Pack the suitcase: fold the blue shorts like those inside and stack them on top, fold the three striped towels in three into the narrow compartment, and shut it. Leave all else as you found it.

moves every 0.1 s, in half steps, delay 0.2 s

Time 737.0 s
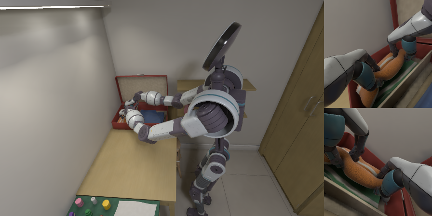C534 R396747601487598515401486506020t519539655i530576657m506582654e531690548 L392747567498595530588516456014t524461653i531428655m506426653e469686437

Rt503502498i499499497m500491500 L500498500500498500500t501472490i498520492
R500502502t504499498i499504497m500494500 L500500500t500482494i498510496m500500499
Rt504495498i499508497m500498500 L500504500t498502499i498492499m500488501
R500504500t503492498i499509497m500507500 L500506500t498515500i499480499m500481501
R500504498t502489499i500512498m500512500 L500504500t498518500i500481499m500482501
R502504498t501486499i500513499m500515500 L500502498t499517500i500483499m500486500
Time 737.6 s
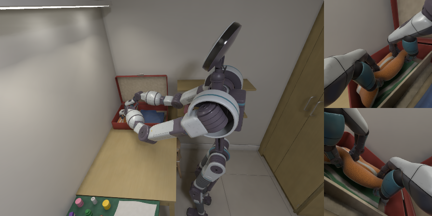C534 R396748601487598515401486506025t522534653i530582654m506578655e531690548 L392747567497595530589516457022t522463653i530422655m506419654e469686437

Rt500489500i500509502 L503502497t500508500i500493500m500496500
R504500501t499495501i500504502 L505502497t500501500i500499500
R506500499t499500501 L507502497m500502500
R508500500t499502501i501499501 L507500497
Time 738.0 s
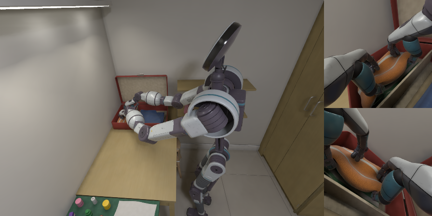C534 R396748601487598515401486506054t523520652i529595654m506594655e532690548 L393748567497595530589516457057t521481653i530403654m506404654e469687436

R506498499 L507498497t500499500
R506496499i500499500 L507494497t500499500
R506494499 L507494497t500495499i500502500m500501500
R506492499 L505492497t501493499i500503500m500502500
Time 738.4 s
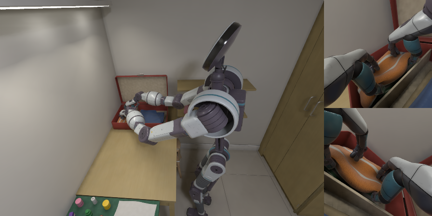C534 R397748601487598515401486506053t522521653i530595655m506594655e533692548 L394748566497595530589516456053t521479653i530405654m506405654e469688435

R504486499 L503488497i500503500
R504484499 L503482497t500503500i500499500m500500501
R504480501 L504480499t500505501
R504474501 L502476498m500499500e488492491
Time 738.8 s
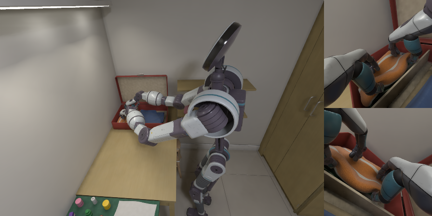C534 R399746601487598515401486506052t522521653i530594655m506594655e535693548 L395746565497595530589516457046t522473652i530408654m506407654e469689433

R504470501 L502470500
R502464500 L502464500
R500460500 L502460498
R500458500 L500458498
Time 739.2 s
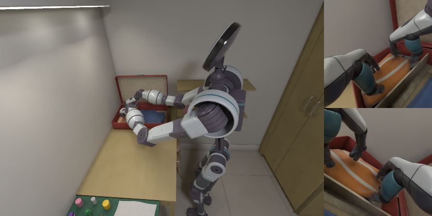C534 R400740601487598515401486506052t522522653i530594655m506594655e537693550 L396739565497595530589516457052t522478653i530406654m506406654e467687431

R500460500 L500460500
R500466500 L500466500
R502474498 L502472500
R502486498 L502486498
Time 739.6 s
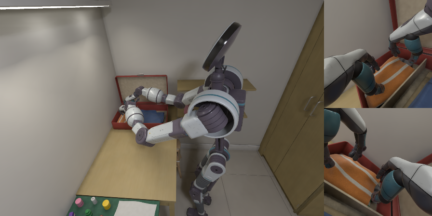C534 R400731601487598515401486506052t522522653i530594655m506594655e537692552 L396731565497595530589516457052t522478653i530406654m506406654e465685430

hold
L500498500
hold
hold
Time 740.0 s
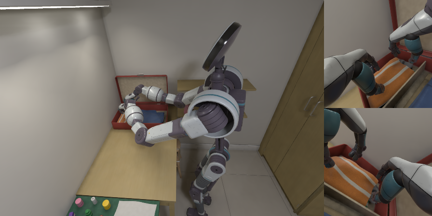C534 R400728601487598515401486506052t522522653i530594655m506594655e537692552 L396728565498595530589516457052t522478653i530406654m506406654e464685429

hold
R504492499500504502500t500497500i500504500m500503500 L503492486
R507482497498508502500t500495500i500505500m500505500 L503480470500502502500
R510472494498512500500 L503468449e481502447
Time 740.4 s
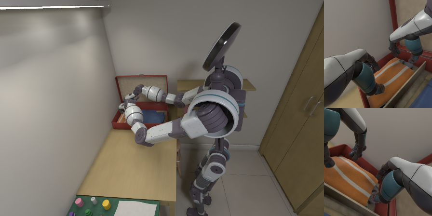C534 R400728601487598515401486506053t522522653i530594655m506594655e537692552 L396727565498595530589516456052t522478653i530406654m506406654e464685428

R512466490498516500500 L506460436498500502500e478500436
R514464491498520502500 L508456426496500501500
R516468491496522501500 L509460422496502501500
R516466493496522499500 L508464418498502502500
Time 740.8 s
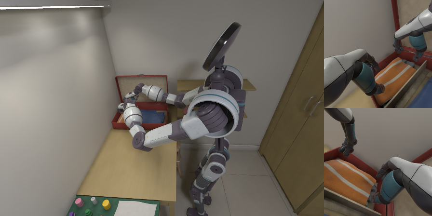C534 R403721599488598514403485517062t522517653i530599655m506599655e539694551 L397720553496596529588517456052t522478653i530406654m506406654e460686414

R516466493496522499500 L509470414496502501500
R516474493498524500500 L512484410496502501500e490500416
R515478495498524500500 L512494410496502501500e493498412
R515480495498524502500 L512500408494502501500
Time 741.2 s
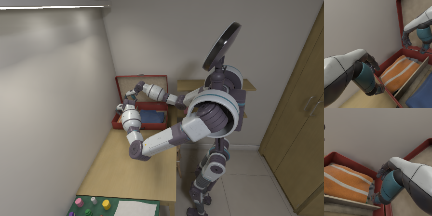C534 R406715598490599513407486534062t522517653i530599655m506599655e540697549 L400712535494596527587518455052t522478653i530406654m506406654e458688396

R515478495498524502500 L512500408493502503500
R517480498498522500500 L512502408493504503500
R515480497498522500500 L512500408494504501500
R515482495498524500500 L512502408494504501500e506486411
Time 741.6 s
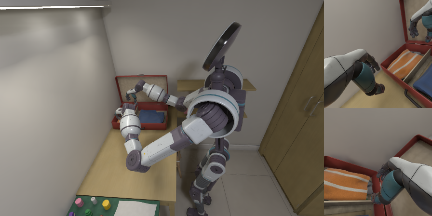C534 R410710597491599512415486551062t522517653i530599655m506599655e540699546 L402712515492597524586519453052t522478653i530406654m506406654e459688377

R515486495498524500500 L514504409494502501500e508482410
R515486497498522500500 L514504409494502501500
R515484497498522500500 L514502409496504501500
R515486497498522498500e491498494 L514502409496504501500
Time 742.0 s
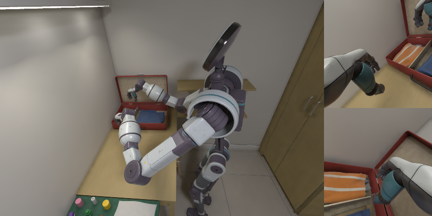C534 R414706596492599512425486565062t522517653i530599655m506599655e539700543 L405712495490597520585519450052t522478653i530406654m506406654e461685357

R515488495498522498500e498492508 L514504409493502503500
R515488497498522500500e504488517 L514504409493502503500
R515490499498522500500e500492510 L516504409494504501500
R515494499496522499500e492498498 L516506409494504501500
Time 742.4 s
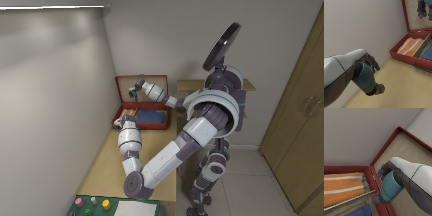C534 R417703595494599511437488577062t522517653i530599655m506599655e539699544 L409713475488598517583519448052t522478653i530406654m506406654e466679338

R513494497496522499500 L516504409496502501500
R513490497498522500500 L516502411496502501500
R513492499498522500500 L516506411496502501500
R513496499498520500500e494496499 L516506420496502501500
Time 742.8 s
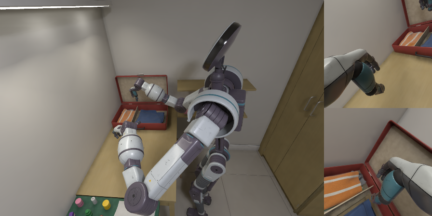C534 R420702595496599509450490586062t522517653i530599655m506599655e538699543 L412713457487598514582519446052t522478653i530406654m506406654e471673324

R510498500500516500500e500494508 L513504433496502501500
R508500502500512500500e503492513 L509504451496502501500
R504502501498508500500e503492513 L508504465
Re502494509 L504502482
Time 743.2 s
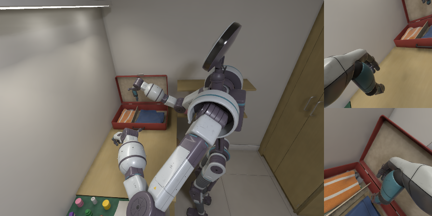C534 R423700595496600509464490593062t522517653i530599655m506599655e537698543 L415714438485598511581518444052t522478653i530406654m506406654e479659306

hold
hold
hold
hold
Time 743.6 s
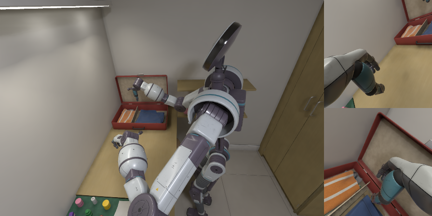C534 R423701595497600508466491594062t522517653i530599655m506599655e537698544 L416715435485598510580518443052t522478653i530406654m506406654e480657304

B497504501
B493512501
B488520502
B484526503
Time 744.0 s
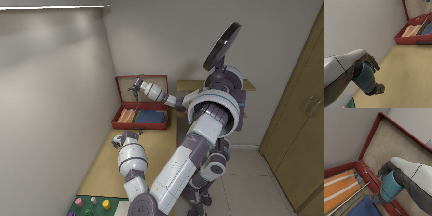C534 R423702593497600508466492594062t522517653i530599655m506599655e537698542 L416715433486599510581517443052t522478653i530406654m506406654e481658302

B482530504
B482531503
B483528503
B486522502
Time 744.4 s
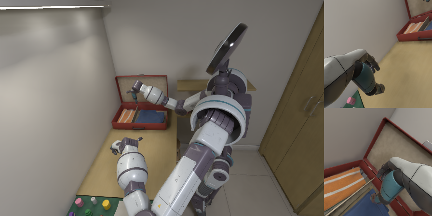C534 R423700576497600508465491593062t522517653i530599655m506599655e537698527 L417715416485598510581518444052t522478653i530406654m506406654e483657286

B490516502
B495508501
hold
hold
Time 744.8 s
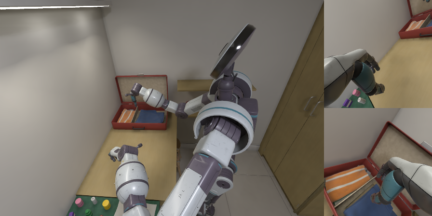C534 R423700566496600509465491593062t522517653i530599655m506599655e538698518 L418715406485598510581518445052t522478653i530406654m506406654e485657277

hold
hold
R501496496
hold
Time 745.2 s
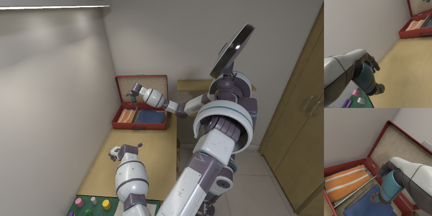C534 R423701567497600508465491593062t522517653i530599655m506599655e538698518 L418715407485598510581517445052t522478653i530406654m506406654e485658277

hold
hold
hold
R500478508502502502500t500502500i500499500m500499500
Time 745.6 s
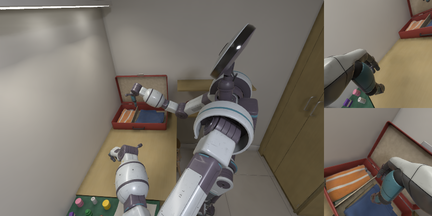C534 R423701567497600508465491593062t522517653i530599655m506599655e537698518 L418715406485598510581518445052t522478653i530406654m506406654e485657277

R503456515501506504500t500506500i500496500m500495500
R507440524501508504500t500506500i500495500
R509438533501510504500t500505500i500495500m500495500
R511430541503512507500t500504500i500495500m500495500
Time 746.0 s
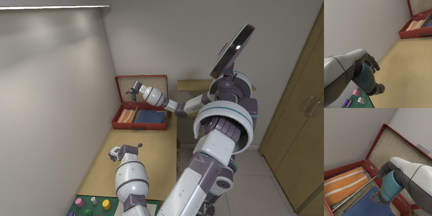C534 R423694569495599509468490594056t522520653i530597655m506597655e536696519 L418715407485598510581518445052t522478653i530406654m506406654e485657277

R512424546503512507500i500498500m500498500
R514422548503512507500t500510498i500494499m500496499
R514424548503514507500t499501500i500499500m500499500e486460528
R513428550503514507500t500503500i500497500m500497500e487458530
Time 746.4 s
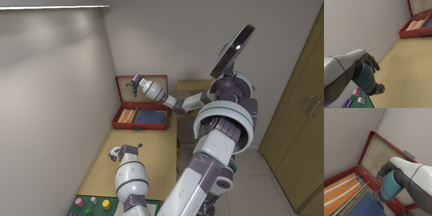C534 R426676580490599511478487597045t522526653i530591654m506591655e532688524 L418715407485598510581518445052t522478653i530406654m506406654e485657277

R515428553503514507500t500496501i500501501m500500501
R516428555502514509500i500501500
R516430555502514509500m500501500
R518430555503512507500
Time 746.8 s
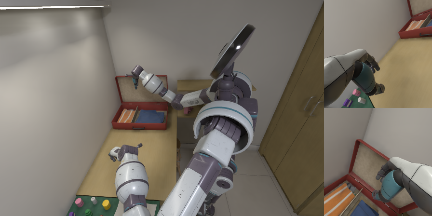C534 R429663590487598514487485598042t522527653i529589655m506590655e530681529 L418715407485598510581518445052t522478653i530406654m506406654e485658277

R518430555503512507500
R520432558503514507500
R519436560503514507500
R520448568505514507500
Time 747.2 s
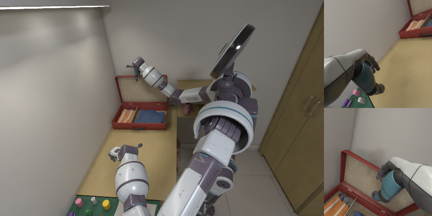C534 R433645604482597517500483599045t522526653i530591654m506590655e527669535 L418715407485598510581518445052t522478653i530406654m506406654e485657277

R518464576504514509500e506462528
R512488574
R507504567
R505516550
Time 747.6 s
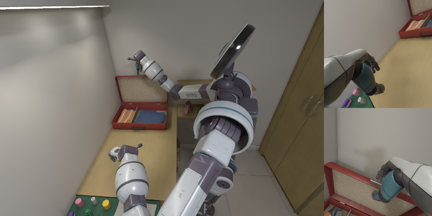C534 R437637620479596520509482598045t522526653i530591654m506590655e527660541 L418715407485598510581518445052t522478653i530406654m506406654e485657277

R503512533
R501506515
hold
hold
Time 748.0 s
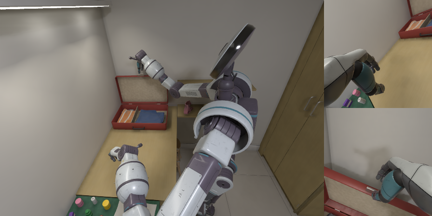C534 R437640628479596520509482598045t522526653i530591654m506590655e529658543 L418715407485598510581518445052t522478653i530406654m506406654e485657277

hold
hold
hold
R498502502
R498502502
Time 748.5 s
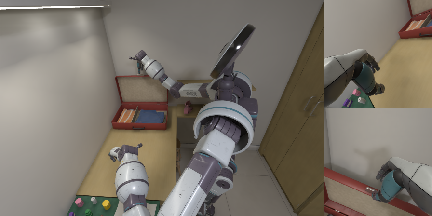C534 R437640628479596520509481598045t522526653i530591654m506590655e529659543 L418715407485598510581518445052t522478653i530406654m506406654e485657277

hold
hold
R497514495501502496500t500504500i500497500m500496500
R496526491500502492500t500506500i500496500m500495500
R495532493500502490500i500496500m500495500
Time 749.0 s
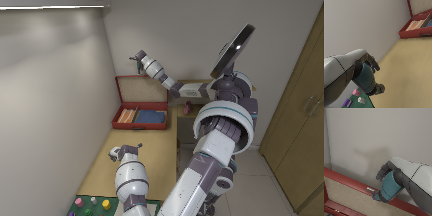C534 R437640628479596520509481598045t522526653i530591654m506590655e529659543 L418715407485598510581518445052t522478653i530406654m506406654e485657277

R497526497500502492500t500505500i500496500m500494500
R498524498500502492500t500504500i500496500m500495500
R500520500500502492500t500504500i500496500m500494500
R500514500t499504500i500496500m500494500
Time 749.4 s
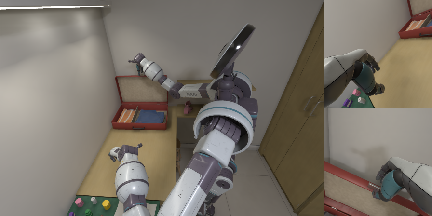C534 R436646627485597521509481598034t522532653i529586654m506585655e528660542 L418715407485598510581518445052t522478653i530406654m506406654e485657277

R500508500500500498500t499504500i500496500m500494500
Rt500505500i500496500m500494500
R500502500t500505500i500496500m500494500
Rt500505500i500496500m500494500
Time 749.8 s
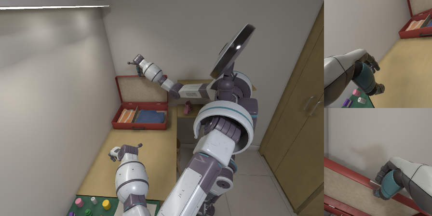C534 R437649627489597521510480598021t521537653i529580654m506576655e528660541 L418715407485598510581518445052t522478653i530406654m506406654e485657277

Rt500505500i500496500m500494500
Rt500505500i500496500m500500499
Rt500505500i500495500
Rt500500499i500495500
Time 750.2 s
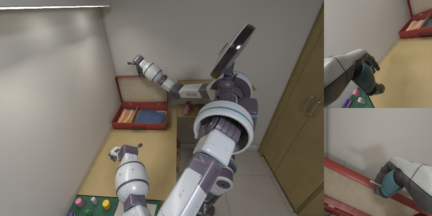C534 R437649627489597521509480598011t521542653i529576654m506571655e528660541 L418715407485598510581518445052t522478653i530406654m506406654e485657277

Rt500499500i500495500
Rt500502500i500499500
Rt500507499i500497499m500498500
Rt501512497i500495498m500497499
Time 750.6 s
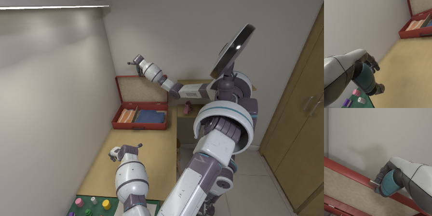C534 R437650627489597521509480598008t521544653i529572655m506573654e528660541 L418715407485598510581518445052t522478653i530406654m506406654e485657277

Rt501512496i500493497m500496499
Rm500496498
Rt501511496i500492497
hold
hold
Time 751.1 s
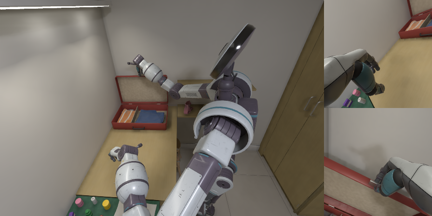C534 R437650627489597521509480598004t521547653i530571654m506571654e528660541 L418715407485598510581518445052t522478653i530406654m506406654e485657277

R500498500
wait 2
R500496492502500500500
R498496481504500501500
R498498473508500502500
R497498467510500500500
R497498458512498501500
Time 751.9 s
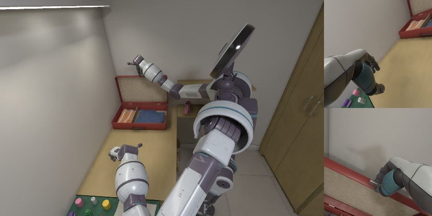C534 R436650624489597523510478597004t521547653i530571654m506571654e529663540 L418715407485598510581518445052t522478653i530406654m506406654e485657277

R496500454512498501500
R496502452514500503500
R497504450514500503500e514534491
R495504450514498501500
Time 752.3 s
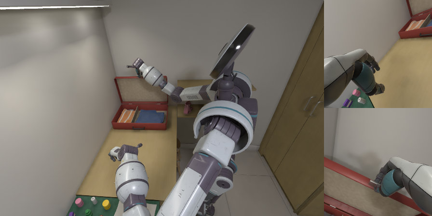C534 R436650616488594531509470595004t521547653i530571654m506571654e531671537 L418715407485598510581518445052t522478653i530406654m506406654e485657277

R495506450514498501500
R497508450514498501500
R495508450514498501500
R494510452514498503500
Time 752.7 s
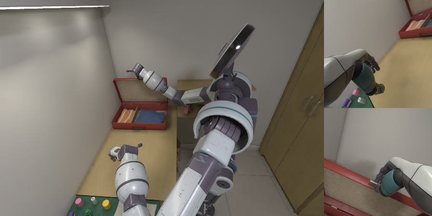C534 R435651607486590540509461592004t521547653i530571654m506571654e533677536 L418715407485598510581518445052t522478653i530406654m506406654e485657277

R496510452514498503500
R496512452514498501500
R496514454512498503500e516524491
R497514458512498503500
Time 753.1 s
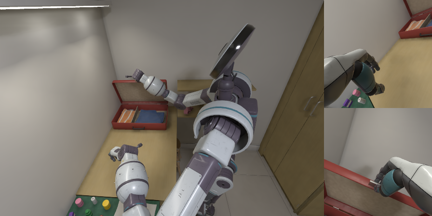C534 R434654596484585551508450586004t521547653i530571654m506571654e537686532 L418715407485598510581518445052t522478653i530406654m506406654e485657277

R498512465510498502500
R499506479506498501500
R498500491
hold
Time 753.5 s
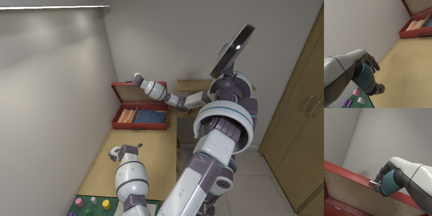C534 R433657589481580557508443582004t521547653i530571654m506571654e540690530 L418715407485598510581518445052t522478653i530406654m506406654e485658277

hold
R500502490502498502500
R498508481505498503500
R498512471510496502500
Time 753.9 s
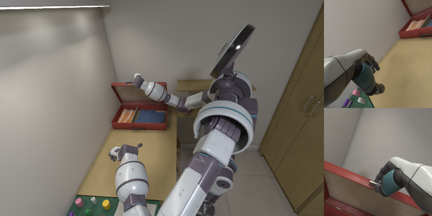C534 R433657588481580557508443582004t521547653i530571654m506571654e540690530 L418715407485598510581518445052t522478653i530406654m506406654e485657277

R497516467512496503500
R496520462513496505500t503512497
R497522458515496505500
R497524456515494505500
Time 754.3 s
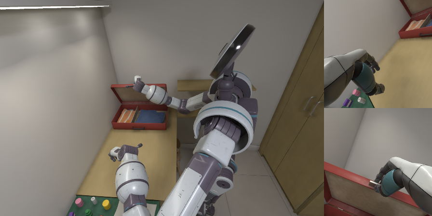C534 R433660582478575562508437578004t521547653i530571654m506571654e543694529 L418715407485598510581518445052t522478653i530406654m506406654e485658277

R497526458513494505500e526522495
R497528460511494505500
R496528462509492506500
R498530463506492508500
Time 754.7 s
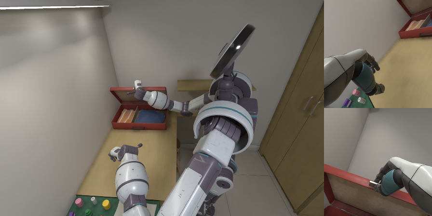C534 R432666573472566569507429570004t521547653i530571654m506571654e550700526 L418715407485598510581518445052t522478653i530406654m506406654e485658277

R498532465506492508500
R497532469506490508500
R498532473507492506500
R497520485503496505500
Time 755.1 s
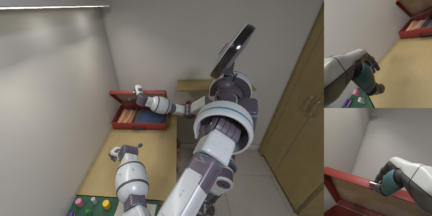C534 R431672564464561571507426567004t521546654i530570654m506570653e555706523 L418715407485598510581518445052t522478653i530406654m506406654e485658277

R498510498500498502500
hold
Rt504514496m500498501
R499504504t503510497i500495499m500499501
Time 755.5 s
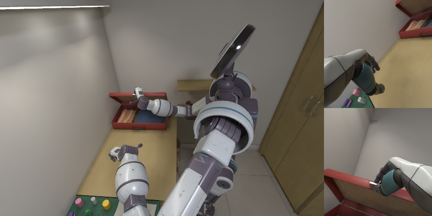C534 R431674562461559571506425566004t521546654i530570654m506570652e557707522 L418715407485598510581518445052t522478653i530406654m506406654e485657277

R497514493502496502500t501504499i500498499m500499500
R497524485503494505500t499500500i500501500m500501500e518508502
R498528483503494505500t500499500e520508502
R499526487503494505500i500502500m500502500
R499526487503496505500t500500499m500503501
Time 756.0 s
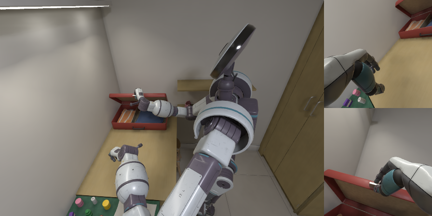C534 R431677559459557571506424565005t521544654i530570654m506569652e559708522 L419715406486598510581517445052t522478653i530406654m506406654e485658277

R499528487503496503500t501498499i500503500m500505501
R498528489t501492499i500507500m500511502
R498526491502498502500t501488499i500510500m500514502
R498528491503498503500t501488500i500512501m500518504
